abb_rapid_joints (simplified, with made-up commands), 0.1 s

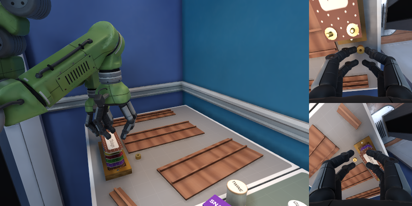R joints -29 -54 71 99 112 157 -10, 289 -79 140, 0 0 -100, -88 47 0, 28, tips 18 -22 147, 18 22 147, -18 22 146, -18 -22 147. L joints -16 -41 23 126 128 138 136, 248 150 49, 0 0 -100, -99 14 0, 15, tips 18 15 146, 18 -16 146, -18 -12 145, -18 12 145. Torso joints 752. Base. Camera 241 -589 386, 30 90 -31, 94 -33 -5
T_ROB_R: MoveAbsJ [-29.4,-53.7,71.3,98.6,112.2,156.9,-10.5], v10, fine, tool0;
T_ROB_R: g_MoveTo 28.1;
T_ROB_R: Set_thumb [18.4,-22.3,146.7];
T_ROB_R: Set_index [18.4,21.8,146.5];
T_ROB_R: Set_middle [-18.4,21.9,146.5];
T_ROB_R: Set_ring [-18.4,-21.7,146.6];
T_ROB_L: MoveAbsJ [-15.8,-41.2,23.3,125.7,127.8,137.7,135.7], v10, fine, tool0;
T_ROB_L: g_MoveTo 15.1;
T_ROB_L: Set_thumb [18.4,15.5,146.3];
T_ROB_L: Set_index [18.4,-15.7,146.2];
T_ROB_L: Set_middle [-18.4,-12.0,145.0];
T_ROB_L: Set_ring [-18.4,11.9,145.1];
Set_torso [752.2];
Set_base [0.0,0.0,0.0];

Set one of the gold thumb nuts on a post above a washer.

T_ROB_R: g_MoveTo 27.8;
T_ROB_R: Set_index [18.4,21.5,146.7];
T_ROB_R: Set_middle [-18.4,22.2,146.5];
T_ROB_R: Set_ring [-18.4,-21.4,146.7];
T_ROB_L: MoveAbsJ [-19.2,-43.1,35.9,122.1,115.4,153.4,126.7], v600, fine, tool0;
T_ROB_L: g_MoveTo 0.4;
T_ROB_L: Set_thumb [18.4,12.2,145.2];
T_ROB_L: Set_index [18.4,-10.8,144.4];
T_ROB_L: Set_middle [-18.4,-11.7,144.9];
T_ROB_L: Set_ring [-18.4,11.5,145.0];
